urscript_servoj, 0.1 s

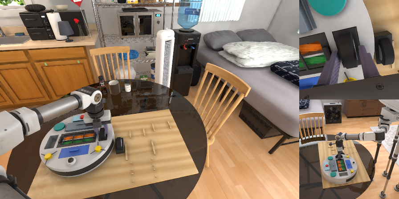R joints -50 105 104 101 78 74 -35, 755 19 104, 0 1 -100, -20 -98 -1, 33. Torso joints 591. Base. Camera 250 -32 655, 73 -30 -61, -37 -93 0
servoj([-0.8781, 1.8356, 1.8076, 1.7562, 1.3534, 1.2986, -0.6187])
rq_move(178)
set_torso([0.591])
set_base([0.000, 0.000, 0.0000])

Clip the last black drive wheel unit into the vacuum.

servoj([-0.8826, 1.8492, 1.7925, 1.7572, 1.3382, 1.3110, -0.6152])
set_base([0.000, 0.000, 0.0001])
